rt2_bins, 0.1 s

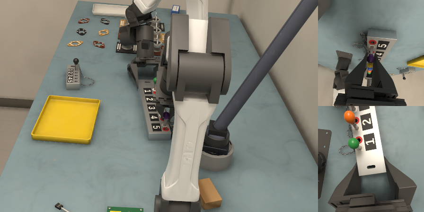R 223 -275 19, -19 55 -82, 95 32 -1, 60. L 135 -69 55, 11 -50 -86, 98 19 1, 17. Camera 65 788 649, 9 -83 -55, -98 -17 10

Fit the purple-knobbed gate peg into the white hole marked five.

0 128 128 128 128 128 128 68 128 128 128 128 128 128 235
